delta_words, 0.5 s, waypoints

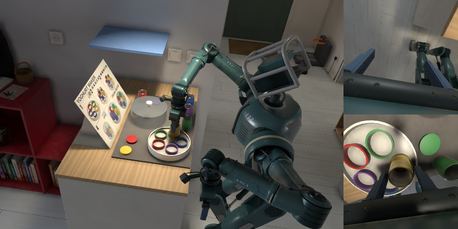R 90 963 1174, -1 100 0, 30 0 95, 61. L 181 888 669, 0 100 0, 13 0 99, 110. Base. Camera 1065, 4 60 80, 100 -7 0

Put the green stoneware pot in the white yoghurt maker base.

R right 28 up 60 away 43 tipaway 0 open 7 L right 0 B500500500
